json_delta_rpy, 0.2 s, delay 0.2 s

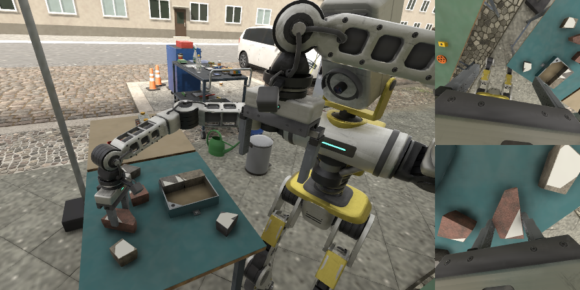R 543 -418 50, 0 0 -100, 83 56 0, 55. L 404 -27 373, 0 0 -100, 0 -100 0, 110. Base. Camera 721 123 582, -66 -58 -48, -68 73 5

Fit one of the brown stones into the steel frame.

{"right": {"position": {"x": -25.2, "y": 10.1, "z": 15.7}, "rotation": {"roll": -0.1, "pitch": -0.1, "yaw": -19.7}, "grip": 0.40}}
